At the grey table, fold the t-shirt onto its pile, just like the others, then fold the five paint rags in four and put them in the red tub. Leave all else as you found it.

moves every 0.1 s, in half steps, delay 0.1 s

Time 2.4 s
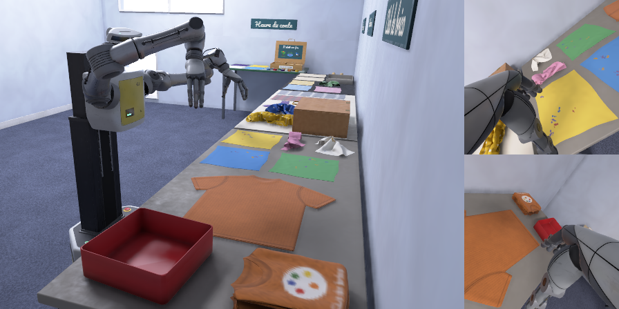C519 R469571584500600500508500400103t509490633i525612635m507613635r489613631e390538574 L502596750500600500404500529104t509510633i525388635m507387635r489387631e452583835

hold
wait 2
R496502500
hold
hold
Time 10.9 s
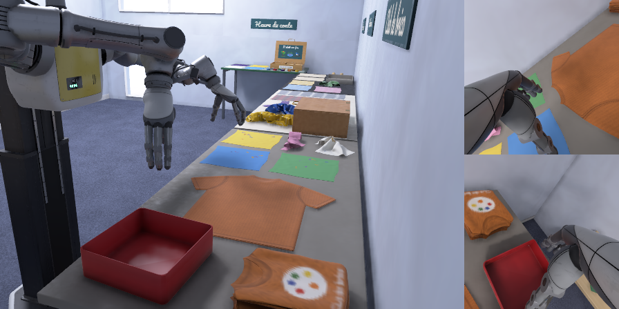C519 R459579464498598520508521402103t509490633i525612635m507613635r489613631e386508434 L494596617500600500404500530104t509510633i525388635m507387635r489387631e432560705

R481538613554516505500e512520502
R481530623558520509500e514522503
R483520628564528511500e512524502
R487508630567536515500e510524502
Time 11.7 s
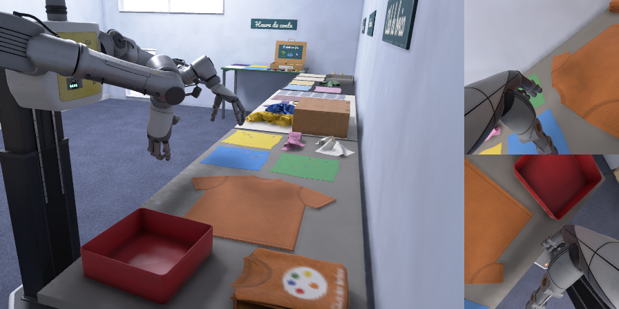C519 R456584521516544589460585465103t509490633i525612635m507613635r489613631e392519436 L494596617500600500404500530104t509510633i525388635m507387635r489387631e432560705

R549482568562576545500e509540504 Le505500498
R561494547558580550500e507544503
R572512523553584557500e507540505
R579532500549588563500e507548505
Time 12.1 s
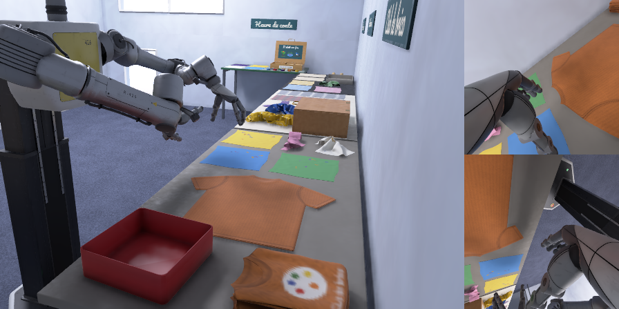C519 R470580535555518581432566532103t509490633i525612635m506613635r489613631e395527437 L494596617500600500404500530104t509510633i525388635m507387635r489387631e432560705

R583546484547596569500e502558505
R581544477545600566500e491568501
R568526472542596559500
R550520465540588554500
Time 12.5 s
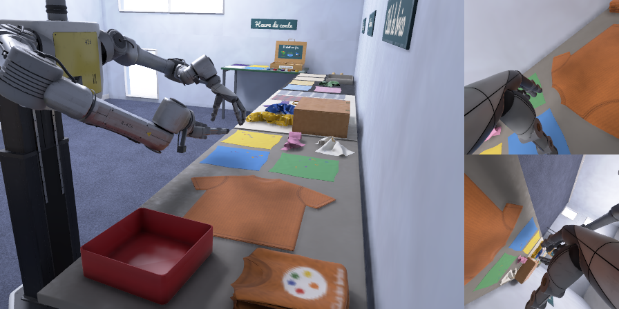C519 R490589530586534538455514588103t509490633i525612635m506613635r489613631e394540438 L494596617500600500404500530104t509510633i525388635m507387635r489387631e432560705

R532516456538582551500
R512524447536578552500
R493532444536572552500e462580505
R476536446533566553500e459580508
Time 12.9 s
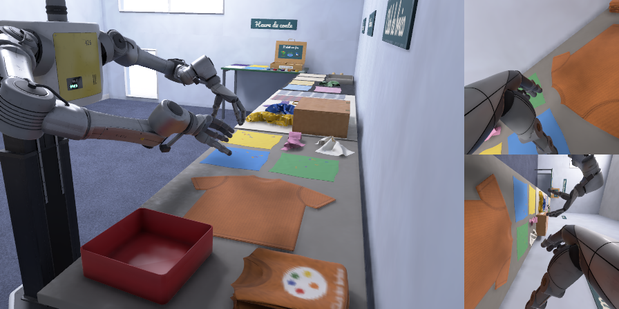C519 R496593521580560505506484599103t509490633i525612635m506613635r489613631e390551438 L494596617500600500404500530104t509510633i525388635m507387635r489387631e432560705

R460542448530560552500e459570508
R449542453526554550500e463558507
R443540459524548550500e465552508
R439536464519542546500e467544507
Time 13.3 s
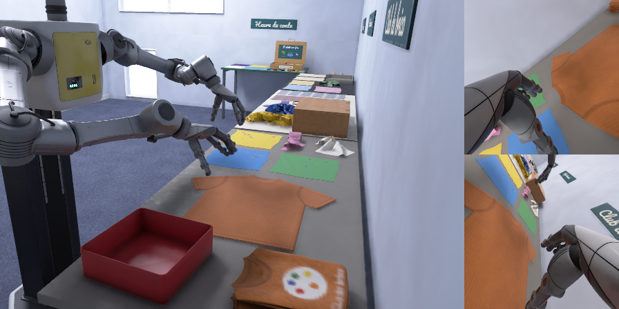C519 R486604508545589492560477577103t509490633i525612635m506613635r489613631e378569440 L494596617500600500404500530104t509510633i525388635m507387635r489387631e432560705

R439530470517536541500e469536508
R442526474514532535500e474530507
R445522477511526532500e476524506
R451518482509520527500e483520506
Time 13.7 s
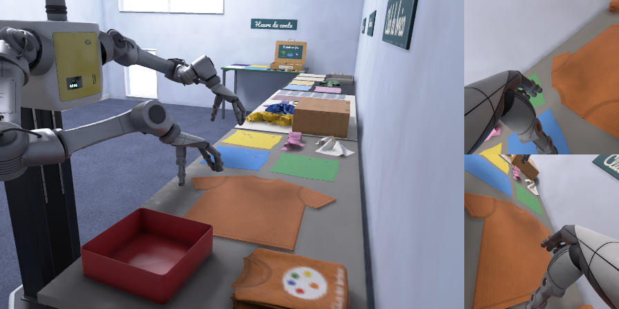C519 R474610503519598496580487558103t509490633i525612635m506613635r489613631e373575441 L494596617500600500404500530104t509510633i525388635m507387635r489387631e432560705

R460512487507516522500e488514504
R471508491503512516500e494510504
R481506495503506510500e499504502
R491502496500502504500e502500501
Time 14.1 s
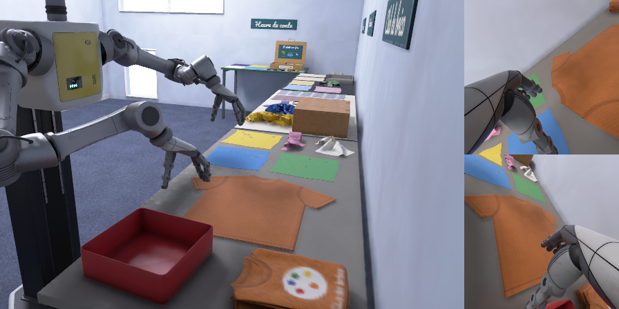C519 R464613500501600500588499547103t509490633i525612635m506613635r489613631e368579442 L494596617500600500404500530104t509510633i525388635m507387635r489387631e432560705

Re506498500
hold
hold
hold
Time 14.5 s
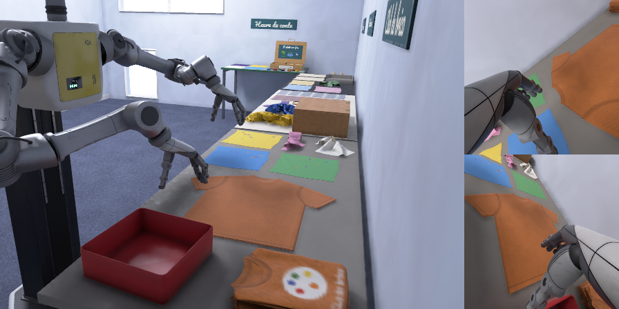C519 R464613499500600500589500546103t509490633i525612635m506613635r489613631e368579442 L494596617500600500404500530104t509510633i525388635m507387635r489387631e432560705

hold
R497510501t500502501i500498501m500497500r500498500 L487514489500502500500t500498501i500502501m500502500r500502500
R497518501t501506501i500494501m500494500r500494500 L476526478500504500500t501494501i500506501m500506500r500506500
R498520499t501508500i500491500m500491500r500491500 L474532473500506500500t501492500i500509500m500509500r500509500
R498520499t502509500i500493499m500490500r500490500 L474530473500506500500t502490500i500508499m500510500r500510500
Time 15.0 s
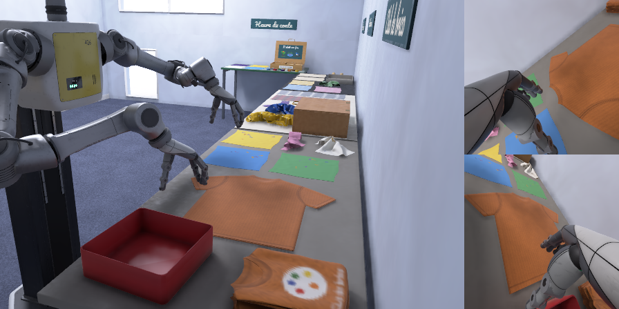C519 R464615500500600500589500547096t509495634i525606637m506608635r489609631e368580442 L491600614500600500405500531096t509505634i525394637m506392635r489391631e432564703

R498520499t502510500i500495498m500490500r500490500 L474530473500506500500t502490500m500510500r500510500
R498520499t502510500i500495499m500490500r500490500 L473532475500506500500t502490500i500505499m500511500r500510500
R498520499t502510500i500493500m500490500r500490500 L473532475500506500500t502490500i500507500m500511500r500510500
R497520501t502510500i500491500m500489500r500489500 L473530475500506500500t502490500i500510500m500511500r500511500
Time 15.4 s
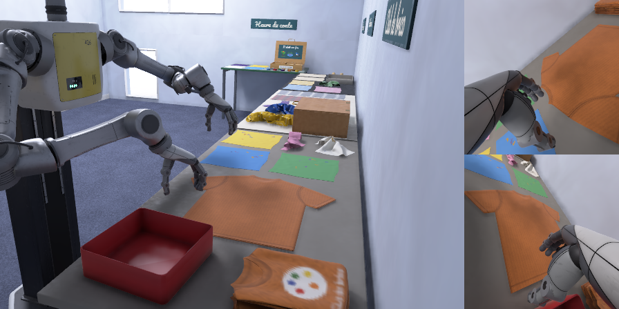C519 R464619499500600500589500547073t511507634i525598635m506595635r489595631e367582443 L486606608500600500407500536072t512492634i525402635m506406635r489405631e431570700

R497518501t502511500i500490500m500489500r500489500 L474530473500506500500t502490500i500510500m500510500r500511500
R498518499t502511500i500489500m500489500r500489500 L474530473500506500500t502490500i500510500m500510500r500511500
R498520499i500489500m500495500r500495500 L474532473500506500500i500510500m500505500r500505500
R497520501t500502500i500495500m500496500r500497500 L474532473500506500500t500498500i500505500m500504500r500503500
